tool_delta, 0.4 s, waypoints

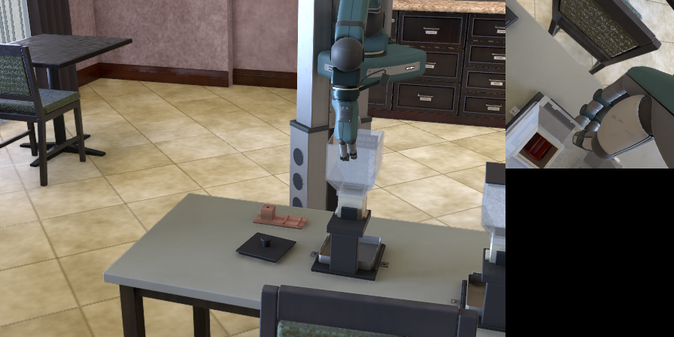R 229 538 1501, 16 85 49, -25 52 -82, 2, tips 15 37 124, 23 53 125, 6 54 124. Base. Camera 1585, 0 36 93, 100 1 0

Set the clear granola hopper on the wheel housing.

R498496508494500500498t499511496i499494498m499493497 B500500500
